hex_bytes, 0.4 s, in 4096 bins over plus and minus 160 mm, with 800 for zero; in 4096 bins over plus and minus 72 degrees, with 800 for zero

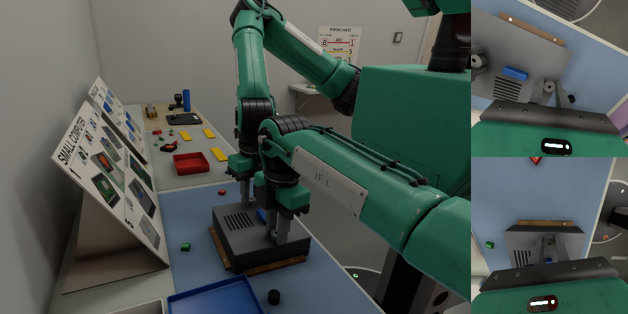R 44 365 579, 0 100 -1, 86 1 52, 24. L 88 364 451, 0 100 -1, 52 -1 -85, 24. Base. Camera 430, 1 40 92, 100 -1 0

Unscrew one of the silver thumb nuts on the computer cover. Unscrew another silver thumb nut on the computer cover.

7FB7FF7FB7FB8086B8FFB8038008028018036B7FFD800800800
